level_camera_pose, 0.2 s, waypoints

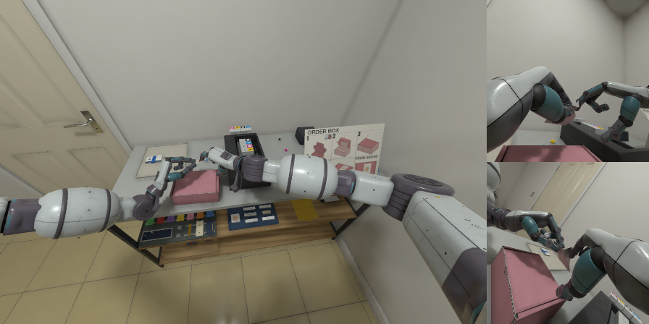R -149 533 515, -47 80 38, -67 -60 44, 53, tips 21 7 153, 21 108 155, 9 54 93. L -229 512 508, 78 23 58, 22 77 -60, 0, tips 23 -50 152, 25 -66 155, 9 -56 78. Base. Head 0 45. Camera 700, 0 70 71, 100 0 0
R463633379453580538433440544053t500500500i500500500m500500500 L443628377578523558522577440000t500500500i500500500m500500500 B500500500 E500500

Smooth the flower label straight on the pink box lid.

R459632384454584529426446540053i501500500 L444630372580520557524576440000t502497499i501504499m500500501
